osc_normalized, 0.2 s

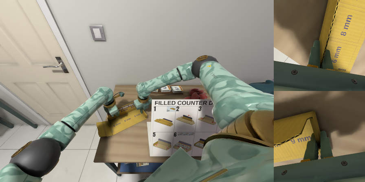R 450 -292 19, -1 -1 -100, -8 -100 1, 7. L 513 -127 39, 0 -18 -98, -100 9 -2, 1. Base. Head -33 42. Camera 143 -45 561, 63 -41 -66, -54 -84 0

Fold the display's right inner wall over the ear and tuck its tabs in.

[-0.006, -0.002, 0.001, -0.005, -0.004, 0.002, 0.50, 0.000, 0.000, 0.000, 0.000, 0.000, 0.000, 1.00, 0.000, 0.000, 0.000, 0.000, 0.000]
